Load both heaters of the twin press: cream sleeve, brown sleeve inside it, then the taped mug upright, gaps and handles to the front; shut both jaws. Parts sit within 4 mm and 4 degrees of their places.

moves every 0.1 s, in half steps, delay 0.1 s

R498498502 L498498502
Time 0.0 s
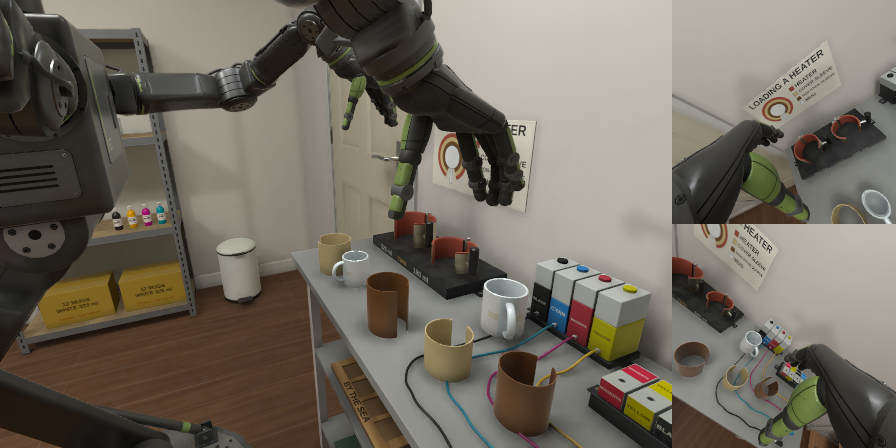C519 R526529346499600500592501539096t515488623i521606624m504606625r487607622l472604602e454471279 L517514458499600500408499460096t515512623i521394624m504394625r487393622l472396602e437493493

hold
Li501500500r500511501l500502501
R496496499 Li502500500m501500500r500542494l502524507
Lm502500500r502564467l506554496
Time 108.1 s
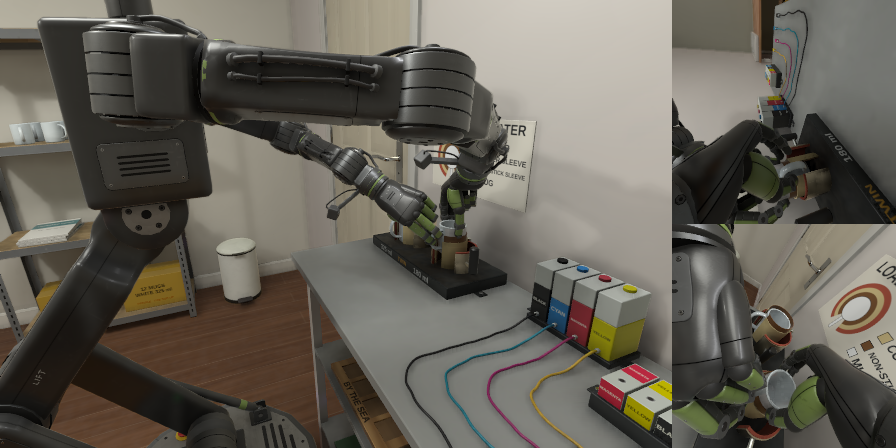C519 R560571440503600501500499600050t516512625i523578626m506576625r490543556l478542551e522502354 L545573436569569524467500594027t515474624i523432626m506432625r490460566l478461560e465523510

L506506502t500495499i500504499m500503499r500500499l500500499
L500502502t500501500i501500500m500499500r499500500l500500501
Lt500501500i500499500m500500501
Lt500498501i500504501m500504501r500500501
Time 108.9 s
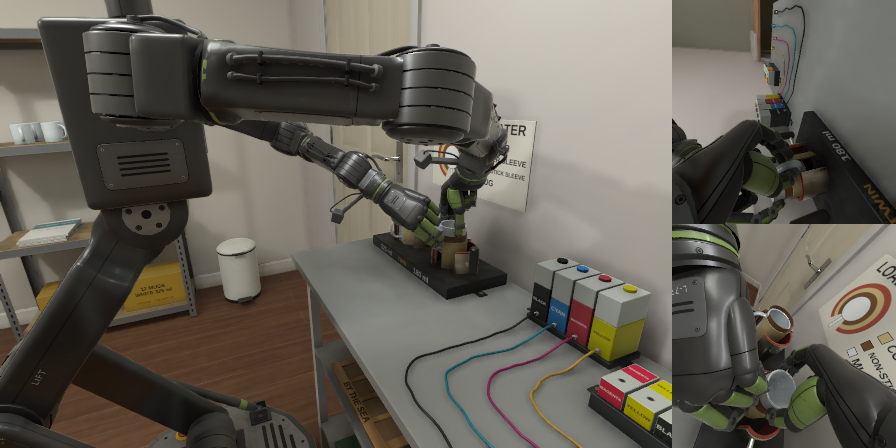C519 R560571440503600501500499600050t516512625i523578626m506577625r490543556l478542551e522502354 L547575436569569524467500594014t515469624i524440625m506439625r490460566l479461560e466524509

Li500505500m500505500
Lt500495500i500506500m500505500
Rt498520497 Lt500499500i500502500m500505500
Lt500495499i499502499m500502499r500500499
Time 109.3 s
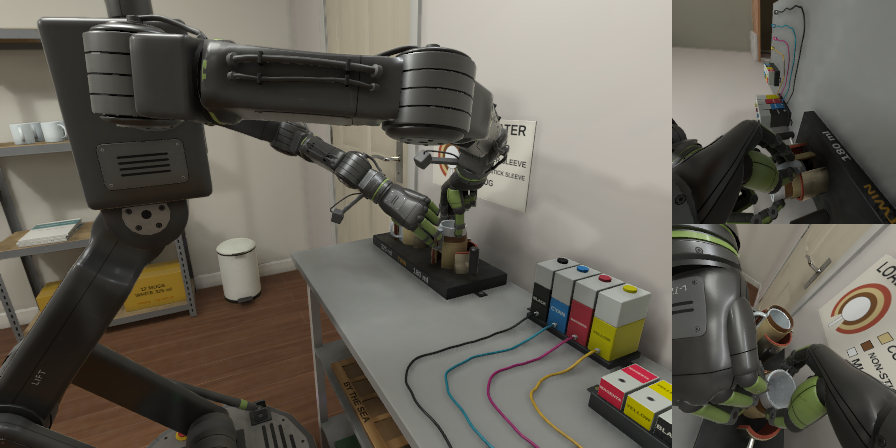C519 R560571440503600501500498600050t516512625i523578626m506577625r490543556l478542551e522502354 L547575436569569524467500594005t515465625i524445627m506444626r490460566l478461559e466524509

Lt501489496i498504497m500503497r500500497l501500498
Lt501483494i498507497m499506496
Li498508497m499507496r500500497l501499497
Li498509496m499508496r500500497
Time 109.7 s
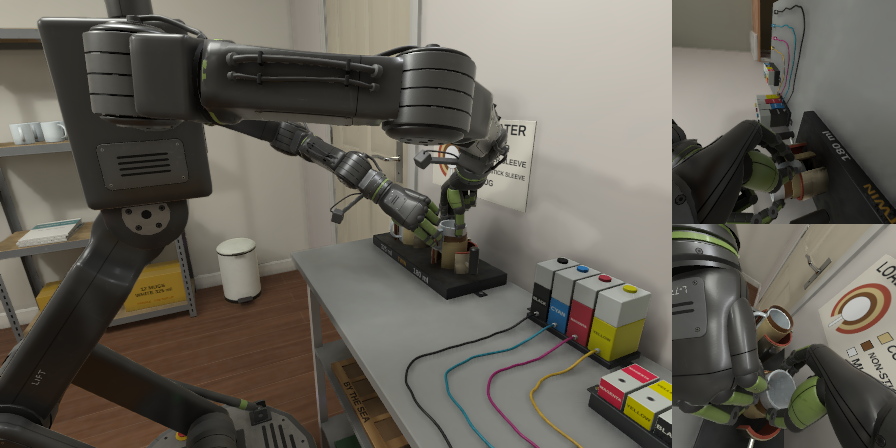C519 R560571440503600501500498600050t515512624i523577626m506577625r490543556l478542551e522502354 L547575436569569524467500594003t515463624i524445626m506444625r490460564l479461558e466524509

Lr500500497l501500498
Lt502485495r500500497l500500498
Li499509497r500500497l500500498
hold
Rt499515498i499493499m500493498 Lr500499497l500499498
Rt500505500i500498500m500498500
Rt500499500i500501500m500501500
Rt500497500i500503500m500503500 Lr500499499l500499498
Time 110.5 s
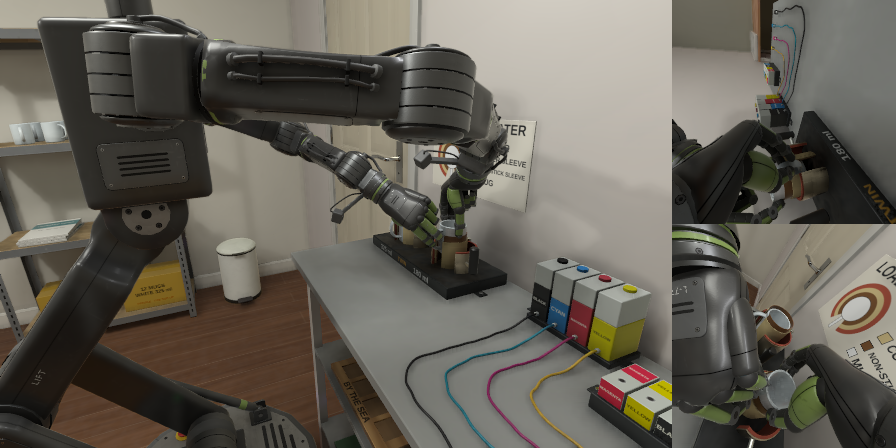C519 R560571440504600502500498600051t515511625i524578626m506577626r490543556l478542551e522502354 L547575436569569524467500594003t515463624i524446625m506445625r490459558l479459552e466524509

Rt500496500i500505500m500505500
Rt499490500i500513500m500513500r500498504l501498502
Rt500492500i500510500m500511500r500499504l500499503 Lr499499499
Rt500497500r500498507l501498506
